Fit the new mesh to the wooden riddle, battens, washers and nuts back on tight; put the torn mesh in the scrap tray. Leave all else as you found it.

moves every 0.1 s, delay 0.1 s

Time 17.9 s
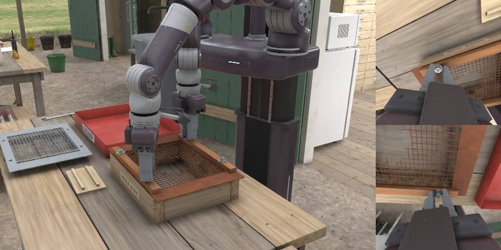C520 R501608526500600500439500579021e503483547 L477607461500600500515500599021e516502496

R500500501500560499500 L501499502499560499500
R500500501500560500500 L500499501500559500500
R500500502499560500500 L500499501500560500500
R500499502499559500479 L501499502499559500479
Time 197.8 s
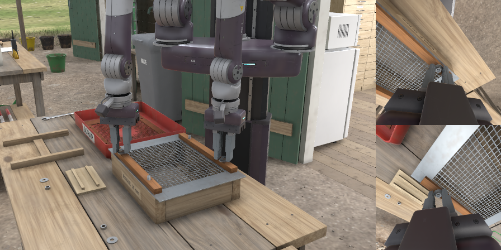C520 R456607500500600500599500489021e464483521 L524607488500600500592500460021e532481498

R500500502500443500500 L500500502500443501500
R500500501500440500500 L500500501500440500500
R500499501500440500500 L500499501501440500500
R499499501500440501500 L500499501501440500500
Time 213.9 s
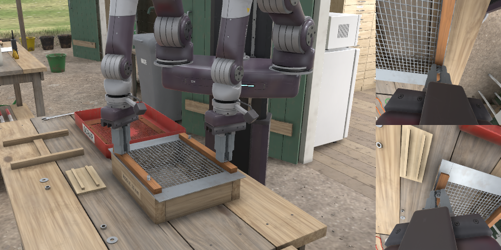C520 R456608500500600500555500583014e467487528 L524608487500600500589500545012e538484504

R499501502499501500513 L499500501499501500514
hold
L499501502
R500499501
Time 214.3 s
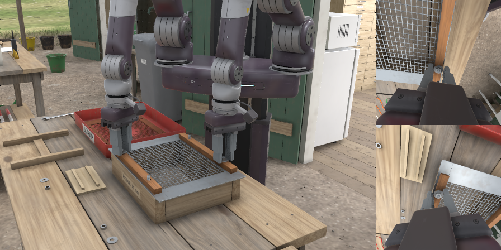C520 R456608500500600500556500583027e467487528 L524608487499600499590501544026e538484504

R500498501 L500498502500500500500
R500493501500498500500 L500493502500499500500
R499487501500497500500 L500487501500497500500
R500479500500493500500 L500478498500495500500
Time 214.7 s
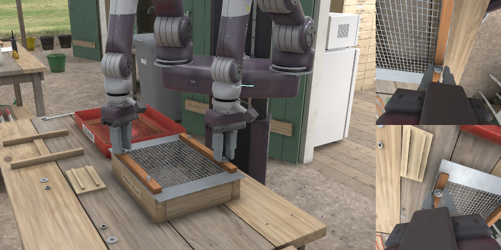C520 R456606500500600500554500584027e467486528 L524607488499600500589501545026e539483505

R500473497500489500500 L502472494500492500500
R501473490500484500500 L505473484500486500500
R501480482501479500508 L509480473500481500508
R501491473501474500500 L512490461500476500500
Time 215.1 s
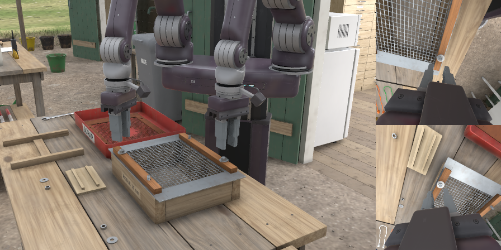C520 R456596497500600499538501593027e470480533 L526596483499600499581501558026e544476508

R501500468500472500500 L515499453501473500500
R501504465500471500500 L516505449501471499500
R502505465500471500500 L517506449500471499500
R503506466499470500500 L517505449499471500500
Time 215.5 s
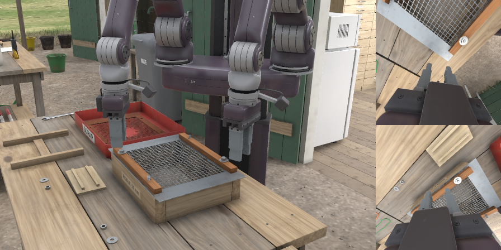C520 R457596483500600501498499600035e471483527 L532596463499600501553500585034e551480500

R502505465499470500500 L518505448499470500500
R502505465499470500500 L518505448499470500500
R502506465499471500500 L517506449499471499500
R502505469499474500500 L515506454499474499500
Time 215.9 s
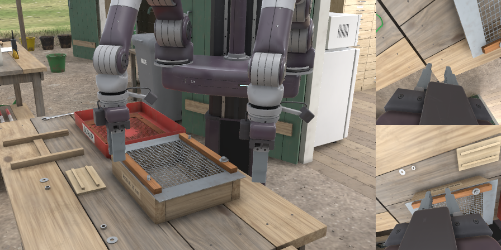C520 R458599465500600500451499587035e471494516 L541598438499600501507499600034e557492486

R501504474499478500500 L512505462499478500500
R500502482499483500500 L509503472499483500500
R500501490499490500500 L505501484499490500500
R500500496499495500500 L502500493499495500500
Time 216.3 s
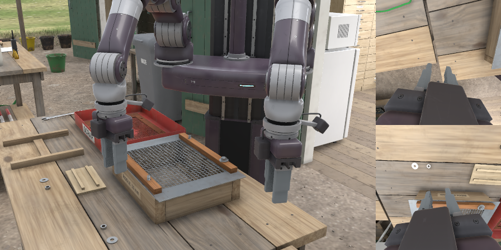C520 R459600457500600500431500573035e472499512 L545600425500600501483499599034e560500481

hold
hold
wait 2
B500500499
L500499502 B501499492
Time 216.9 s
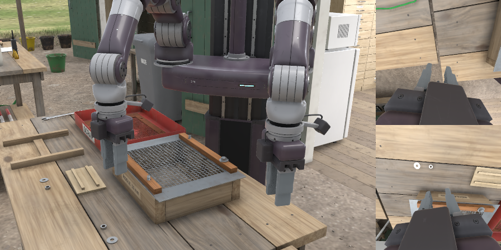C520 R459600456500600500430500571035e472500511 L545600424499600500481500598034e560502480

B503498479
B506496463
B508495450
B510494439
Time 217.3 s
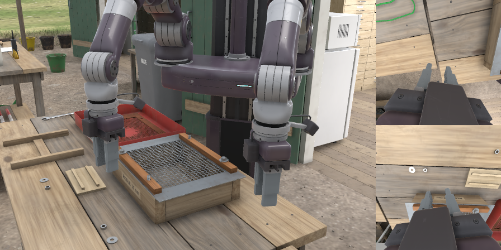C520 R452600460500600500434500575035e467500514 L536600423499600500487500599034e553502478

B511493430
B512492426
B512492426
B512492428
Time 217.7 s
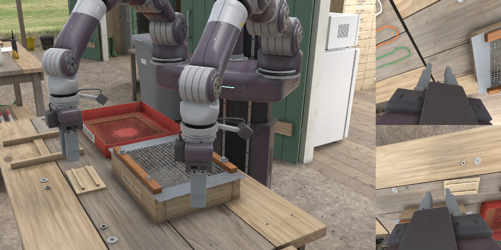C520 R422600479500600500452500588035e448500530 L496600424499600500509500600034e522502473

B511493435
B509494445
B507496457
B505497472
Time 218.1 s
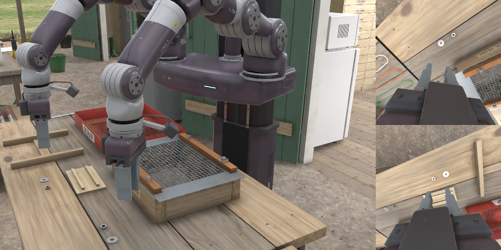C520 R403600496500600500467500594035e438501540 L467600430500600500525500597034e505503474

B502499486
hold
hold
hold
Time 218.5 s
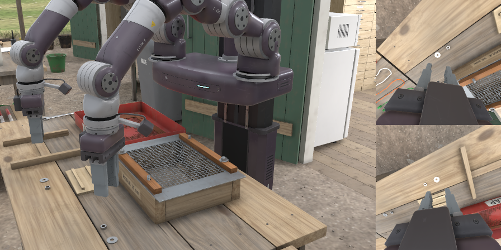C520 R399600502500600500472500596035e436501544 L459600433500600500530500595034e498503475

hold
hold
R500505501 L500505501
R500512500 L500512500
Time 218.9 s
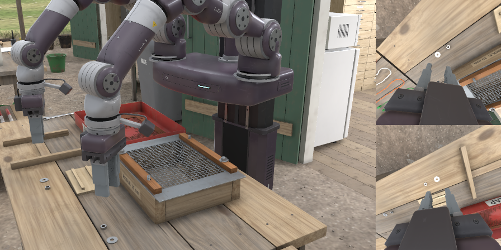C520 R399600502500600500472500596035e436501544 L459600433499600500530500595034e498503475

R500524499 L500523500
R500532499 L500531499
R500537499 L501537499
R500535498 L500535499
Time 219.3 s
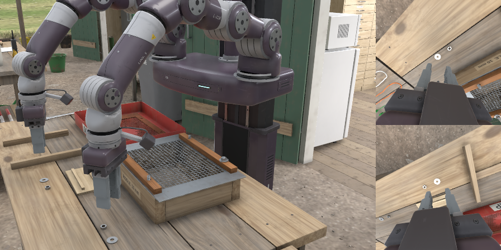C520 R399609502500600500472500596035e434507542 L459609433500600500530500595034e497509473

R500527499 L500526500
R500517500 L500517501
R501508501 L500508501
hold
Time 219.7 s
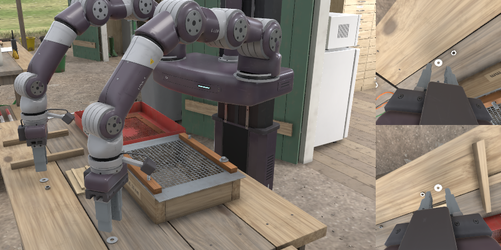C520 R399621501500600500472500596035e433516540 L459621432500600500530500595034e496518471

hold
hold
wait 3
L500498501
hold
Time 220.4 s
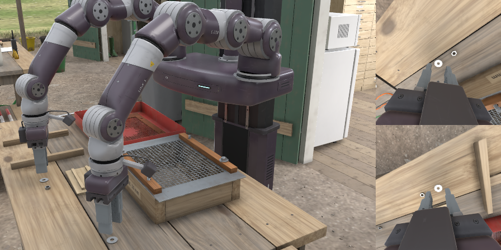C520 R399622501500600500472500596035e433517540 L459622432499600500530500595034e496519471

hold
hold
R499503501 L499503501
R499508501 L500507502
R500514501 L500514502
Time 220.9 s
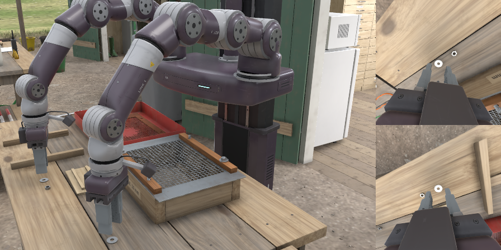C520 R399623501500600500472500596035e433517539 L459622432499600500530500595034e495519471

R500517501 L500517501
R500517501500499500500 L500517501
R500514501 L500513501
R500509501 L500508502
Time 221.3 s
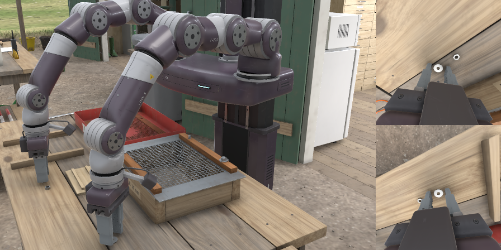C520 R399630501500600500471500596035e432523539 L460629432500600500530500595034e495524470

L499503501
R500502501
hold
hold
R500502501500500500465 L499501501500499500466
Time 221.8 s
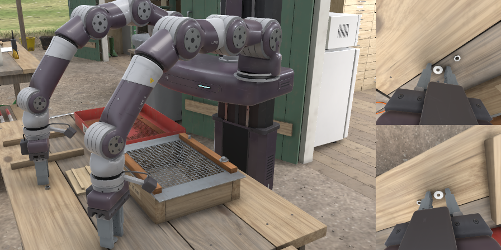C520 R399631501500600500471500596035e432525538 L460631432500600500530500595035e495527470

hold
hold
hold
hold
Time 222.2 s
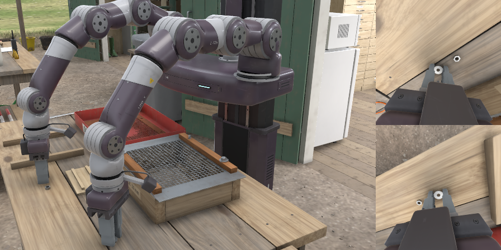C520 R399631501500600500471500596023e432525538 L459631432500600500529500596021e495527470

L500501501
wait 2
R500496501
R500488501499498500500 L500499501
R500474501499495500500 L500497501
R503464502500493500500 L500495501499499500500
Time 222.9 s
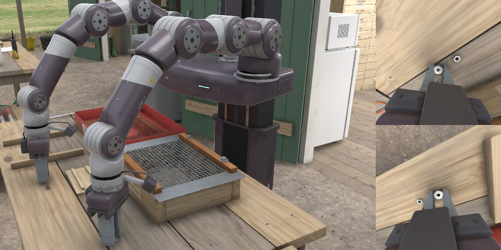C520 R399629501499600500470500595023e432522539 L459631432500600500529500596021e495526470

R511461502501490500500 L499491502499495500500
R521463503501486499500 L498487504500491500500
R533470503500482499500 L498484506500485500500
R544478504500478499500 L497482506500480500500
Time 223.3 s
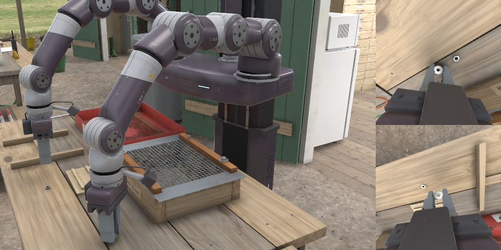C520 R403614501499600500457500590023e436508540 L459628433500600500523500597021e495523470

R551485505501476500500 L496482507501477500500
R555488505501475500500 L496481507501475500500
R556489504500475499500 L496480508500474500500
R557489504500475499500 L496480508500474500500
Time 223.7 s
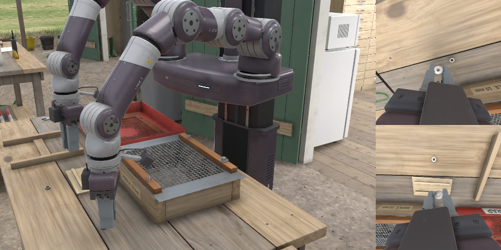C520 R423606502499600500430499571023e448496541 L458620435500600500491500600021e494517472

R556489505501475499500 L495480508500475500500
R556490505501475499500 L495480507500475500500
R556489504500475499500 L496481507501475500500
R556490504500475499500 L496481508501475500500
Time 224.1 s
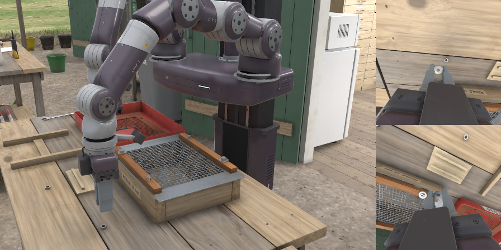C520 R447602504499600500409499541023e462487542 L456612438500600499454501589021e494510475

R555491504500475499500 L495481508500475500500
R552493505500477499500 L495482508500476500500
R544498504501480499500 L496485506500480500500
R534503503501484499500 L497488504500485500500
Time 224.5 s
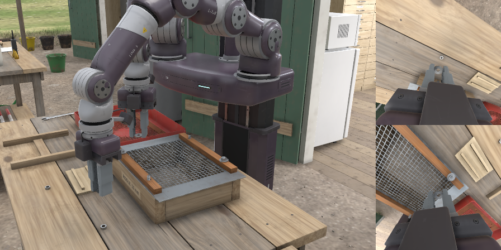C520 R469598505499600499400499508023e475482544 L454604441500600500426500567021e494504478

R520507502500491499500 L498493502500491500500
R510507501500496499500 L498496502501496500500
R503505501500498500500
L499499501500499500500
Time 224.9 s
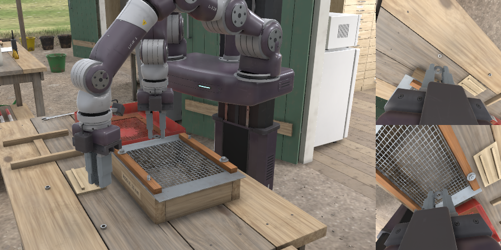C520 R479600506500600500400500492023e480483543 L453601442500600500416500555021e494502479

R500500501
hold
B499500500
B491501500
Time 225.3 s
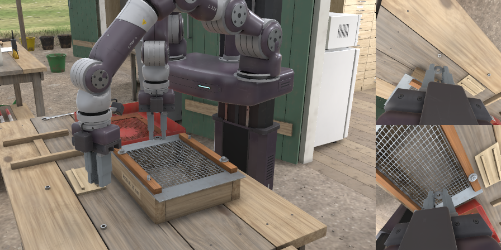C520 R480601506500600500400500491023e481483543 L453600442500600500416500554021e494502479

B476503500
B461506500
B451507500
B449508500
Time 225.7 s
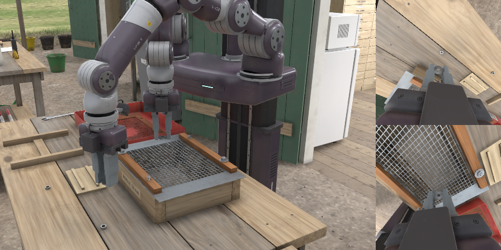C520 R485601510500600500400500491023e488483548 L459602446501600500416500554021e502501485

B454507500
B467505500
B483501500
hold
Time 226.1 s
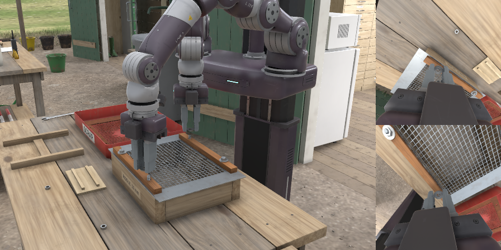C520 R504600523499600500400499491023e504483560 L477600458499600500416499554021e518502497

hold
hold
hold
hold
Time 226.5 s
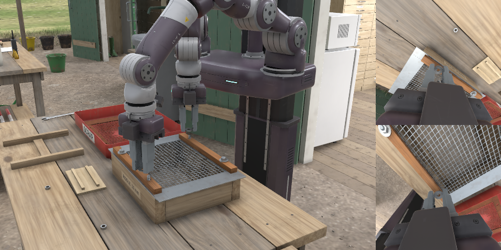C520 R502601523500600500400500492023e504483561 L475601458500600500416500554021e518501497

hold
hold
hold
hold
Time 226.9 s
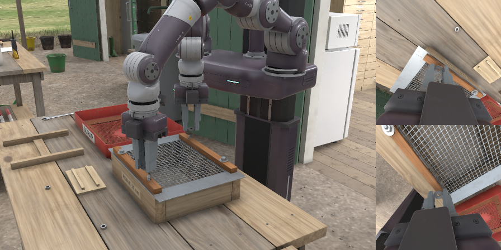C520 R503601523500600500400500491023e504483561 L476600459500600500416500554021e518501497

hold
hold
R500500502 L501500502
R500502503 L501501503
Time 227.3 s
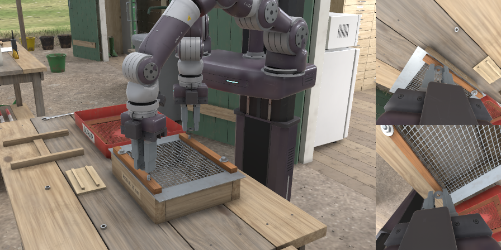C520 R503601523500600500400500491023e504483561 L476600459500600500416500554021e518501497

R499503504 L501503504
R499504505 L502503504
R500504505 L502504505
R500504505 L502504505
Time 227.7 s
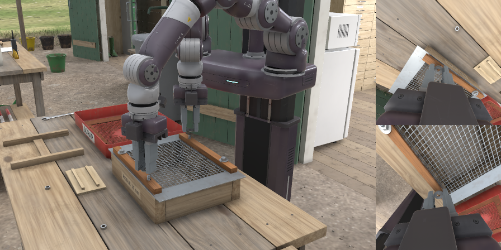C520 R502602524500600500400500492023e504484560 L477602460500600500416500554021e518501497

R500504505 L502504504
R500504505 L502503504
R500504504 L502504504
R500505504 L502504504
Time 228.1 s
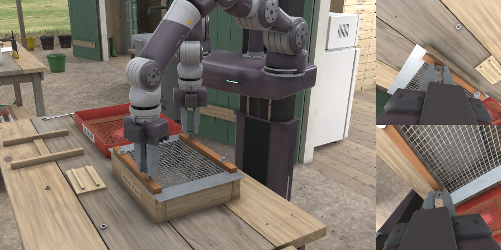C520 R502604525500600500400500491023e504484560 L477604461500600500416500554021e517501497

R500505503 L501505503
R500505502 L501505502
R500505501 L500505501
R500505501 L501505501
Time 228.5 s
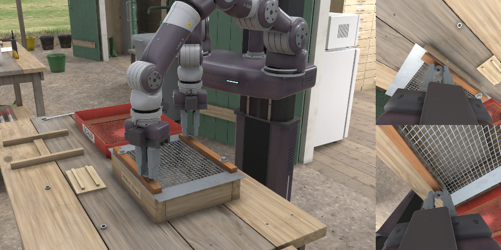C520 R502606526500600500400500491023e504486559 L478606461500600500416500554021e517502497

R500505502 L501505502
R500505502 L500504502
L500503502
R500501501
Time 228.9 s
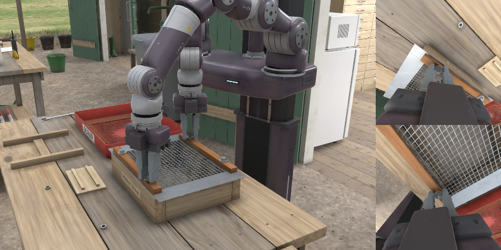C520 R502609526500600500400500491023e504488558 L478608461500600500416500554021e517504496

hold
hold
R500500502
hold
hold
L501500502
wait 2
R500501502500500500511 L501499502500500500513
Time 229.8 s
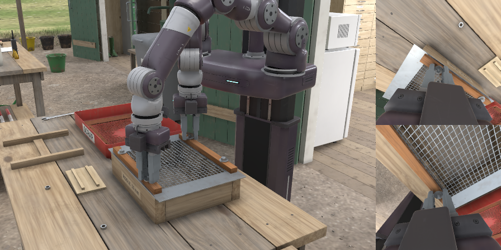C520 R502609526500600500400500491023e503488558 L478609461500600500416500554021e517504496

hold
hold
hold
R500500502
R500495502500499500500 L500496502500498500500
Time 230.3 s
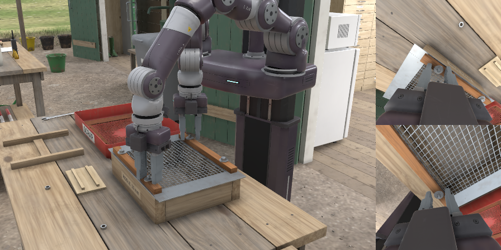C520 R502609526500600500400500491034e504488557 L478609461500600500416500554034e517504496

R500488502500497500500 L500492502500495500500
R499476501499494500500 L500485502500490500500
R497466501500491500500 L501480502500485500500
R488464499500486500500 L501479502500479500500
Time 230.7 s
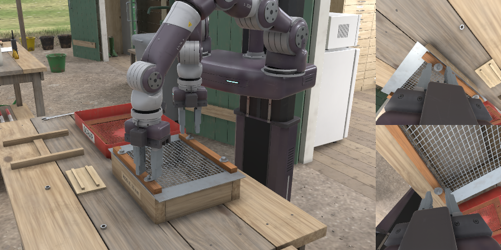C520 R502602526500600499401500485034e504484560 L478605461500600500411500545034e517502497

R478469495500481500492 L502481501500474500492
R464482490500476500500 L502488500500470500500
R452495486501472501500 L503495500500468500500
R445505485501469501500 L503500500500467500500
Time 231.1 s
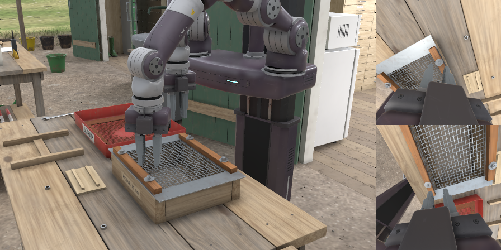C520 R488591522500600500412500452026e496478565 L479598461500600500400500502026e519497498

R441509484500467501500 L504501500500466500500
R440509484499467501500 L504501500500466500500
R440510484499467502500 L504501500500466500500
R440510484500467502500 L504501500500466500500
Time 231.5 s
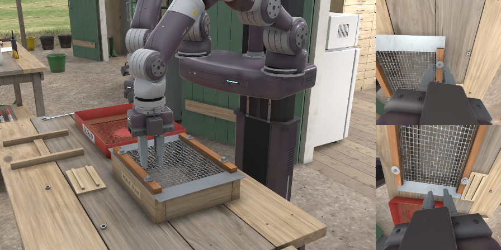C520 R464595514501600500444500417026e482486560 L480599460500600500411500454026e520496498

R440510484500467502500 L504502501500465501500
R445509485499469501500 L504502501500468501500
R453508487499473501500 L503501501500473500500
R464506491499480501500 L502500501500480500500
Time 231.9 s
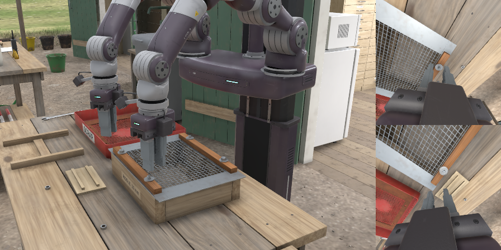C520 R443598508501600500480501402026e472495556 L481600460500600500437500422026e521496498

R477504495499488501500 L502500501500487500500
R489502498500494501500 L502499501500493500500
R496501500 L501499502
hold
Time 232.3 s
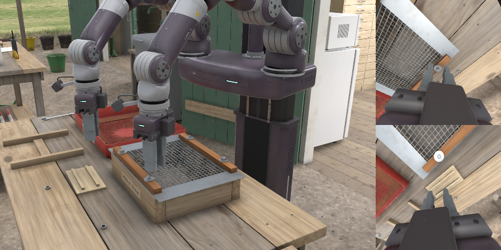C520 R435600505500600501497501400026e467502554 L482600460500600500452500412026e521496497

R500500502499500501500
hold
hold
hold
B506498500
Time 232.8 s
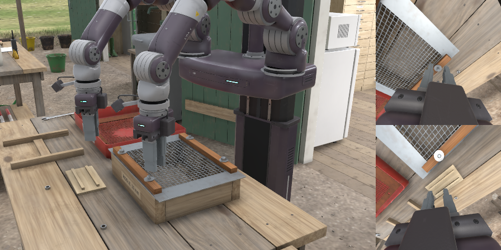C520 R435600505500600500497500400026e467502554 L482600460500600500452500412026e521496497

B517495500
B531491500
B542488500
R496503500 B548486500
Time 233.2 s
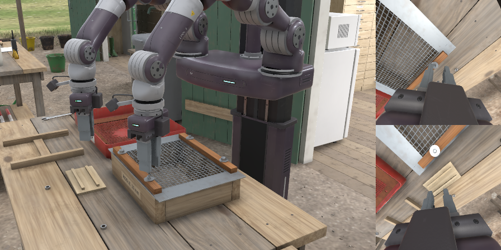C520 R428599501499600500497500400026e456503548 L475600456499600500452499412026e510497491

B548485500
B543487500
B534490500
B521495500
